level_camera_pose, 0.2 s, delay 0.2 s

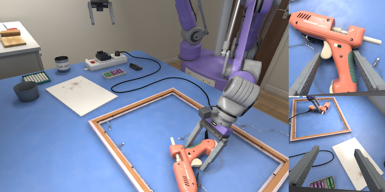R -181 183 880, 24 60 -76, -95 -1 -31, 80. L 178 464 368, -39 90 -20, -47 0 88, 71. Camera 484, 2 55 83, 100 -4 0
R455546470524560424405499469080 L545616342461590480453500588071

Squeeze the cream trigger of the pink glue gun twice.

L545616342461590480453500588067
